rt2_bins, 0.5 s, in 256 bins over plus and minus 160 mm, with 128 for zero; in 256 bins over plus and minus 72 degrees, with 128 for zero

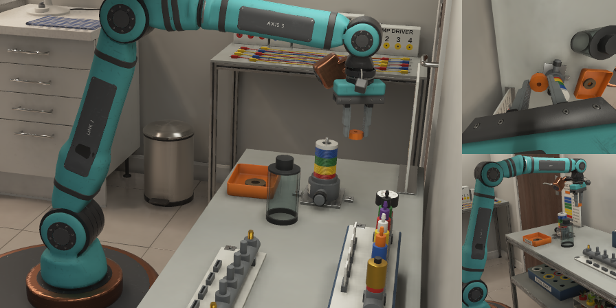R 771 140 209, 0 1 -100, -88 -48 -1, 34. Camera 1161 -1556 767, -36 87 -34, 92 39 2

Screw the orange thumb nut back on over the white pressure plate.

0 79 164 141 127 128 214 198
